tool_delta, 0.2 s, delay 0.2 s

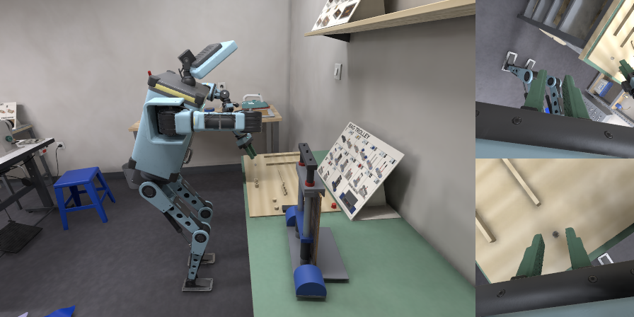R 52 552 1278, 44 88 -19, -41 1 -91, 31. L -72 469 1704, 21 81 -54, 30 -58 -75, 23. Base. Camera 1403, -3 40 91, 100 7 0

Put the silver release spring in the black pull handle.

R498499500500500500500 L500500500 B500500500
